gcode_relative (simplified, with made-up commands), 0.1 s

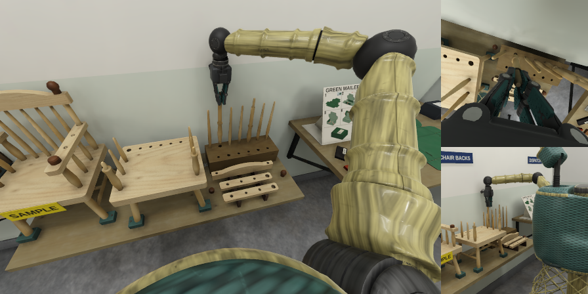R 786 -326 410, 0 0 -100, -17 -99 0, 10. Base. Head -24 43. Camera 127 -34 780, 67 -29 -68, -40 -92 0

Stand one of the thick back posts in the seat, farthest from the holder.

G91 G1 X-9.5 Y8.5 Z18.3 A0.0 B0.0 C0.0 S0.4
